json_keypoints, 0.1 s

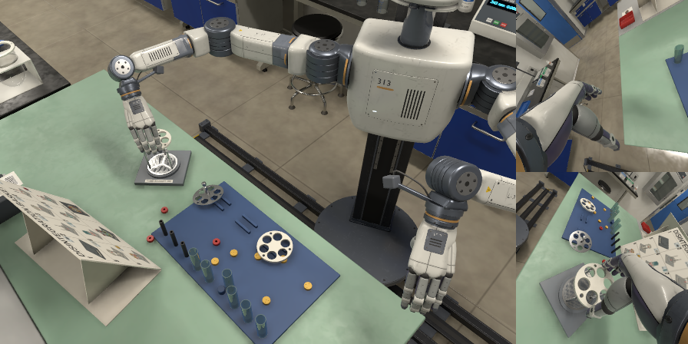R 342 -677 142, 0 0 -100, 68 73 0, 92, tips 14 -5 124, 21 102 125, 4 100 125, -12 97 122, -28 97 106. L 608 112 230, 0 0 -100, -100 0 0, 96, tips 15 12 123, 21 -106 124, 4 -106 125, -13 -107 122, -28 -104 102. Base. Camera 1084 14 1008, -61 -28 -74, -37 93 -6
{"right": {"points": [341.9, -677.5, 261.5, 303.5, -718.2, 141.6, 379.5, -636.5, 141.4], "thumb": [14.4, -5.4, 124.4], "index": [21.1, 102.2, 125.4], "middle": [3.7, 100.2, 125.4], "ring": [-12.3, 96.9, 121.5], "little": [-28.1, 96.7, 105.9]}, "left": {"points": [608.5, 111.8, 349.9, 550.5, 111.8, 230.0, 666.5, 111.9, 229.9], "thumb": [15.1, 12.0, 123.1], "index": [21.1, -105.7, 124.2], "middle": [4.0, -106.2, 125.3], "ring": [-12.5, -106.9, 121.5], "little": [-28.1, -104.4, 102.2]}, "base": [0.0, 0.0, 0.000]}

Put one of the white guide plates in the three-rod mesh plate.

{"right": {"points": [342.9, -677.1, 254.7, 309.4, -712.9, 135.0, 375.3, -642.2, 134.4], "thumb": [15.4, 5.6, 125.3], "index": [20.8, 96.2, 127.2], "middle": [4.7, 97.2, 125.4], "ring": [-12.3, 97.5, 121.6]}, "left": {"points": [608.4, 112.0, 349.9, 550.3, 111.9, 230.0, 666.3, 112.0, 229.9]}}
